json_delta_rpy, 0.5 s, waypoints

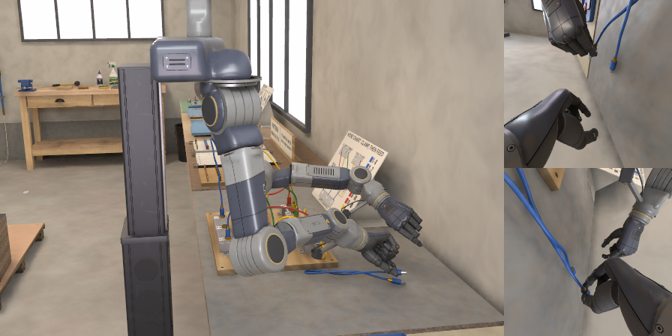R 512 -89 910, 62 -33 -71, 54 84 8, 1, tips 11 34 124, 17 57 126, 6 44 66, -9 40 58, -21 40 53. L 628 40 934, 70 -10 -71, 6 99 -8, 14, tips 15 -26 124, 15 -67 125, 6 -43 74, -10 -40 66, -22 -39 59. Base. Camera -40 -1353 1524, 14 96 -25, 99 -15 -1

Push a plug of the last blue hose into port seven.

{"right": {"position": {"x": -12.4, "y": -10.1, "z": 1.2}, "rotation": {"roll": -0.1, "pitch": 0.1, "yaw": -0.1}, "grip": 0.00, "thumb": {"thumb_x": 8.1, "thumb_y": 24.5, "thumb_z": -9.2}, "index": {"index_x": 3.2, "index_y": -25.0, "index_z": -11.1}, "middle": {"middle_x": 0.0, "middle_y": 1.3, "middle_z": -4.0}, "ring": {"ring_x": -0.7, "ring_y": 2.6, "ring_z": -2.3}, "little": {"little_x": -0.3, "little_y": 1.7, "little_z": -2.1}}, "left": {"position": {"x": -13.5, "y": -23.6, "z": -27.9}, "rotation": {"roll": -0.1, "pitch": -0.1, "yaw": 0.0}, "grip": 0.14, "thumb": {"thumb_x": 0.2, "thumb_y": 0.2, "thumb_z": 0.0}, "index": {"index_x": 0.3, "index_y": -0.4, "index_z": -0.1}, "middle": {"middle_x": -0.2, "middle_y": -0.1, "middle_z": 0.3}, "ring": {"ring_x": -0.1, "ring_y": -0.2, "ring_z": -0.6}, "little": {"little_x": 0.2, "little_y": 0.1, "little_z": 0.0}}, "base": {"forward": 0.0, "left": -0.1, "turn_left": 0.0}}
